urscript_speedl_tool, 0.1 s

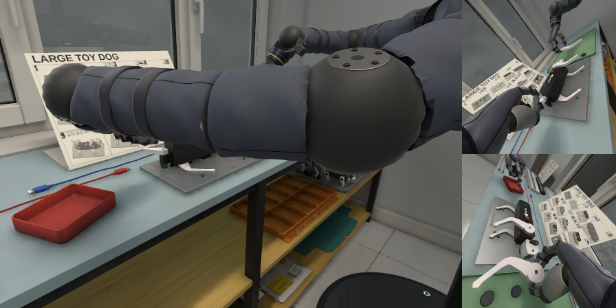R 79 189 874, -1 100 0, -97 -1 -25, 34, tips 15 21 124, 24 71 125, 7 70 125, -10 42 56, -22 42 51. L -162 207 521, 2 93 37, -4 37 -93, 0, tips 33 -78 94, 29 -110 121, 6 -40 64, -10 -38 59, -22 -37 55. Base. Camera 1024, 1 37 93, 100 -2 0

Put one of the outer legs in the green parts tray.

speedl(in_tool([-0.104, -0.178, 0.100, -0.01, 0.02, 0.03]), a=5) # right
rq_move(203) # right
set_thumb([0.000, 0.000, 0.000]) # right
set_index([0.000, 0.000, 0.000]) # right
set_middle([0.000, 0.000, 0.000]) # right
set_ring([0.000, 0.000, 0.000]) # right
set_little([0.000, 0.000, 0.000]) # right
speedl(in_tool([0.000, 0.000, 0.000, 0.00, 0.00, 0.00]), a=5) # left
rq_move(255) # left
set_thumb([0.000, 0.000, 0.000]) # left
set_index([0.000, 0.000, 0.000]) # left
set_middle([0.000, 0.000, 0.000]) # left
set_ring([0.000, 0.000, 0.000]) # left
set_little([0.000, 0.000, 0.000]) # left
set_base([0.000, 0.000, 0.00])
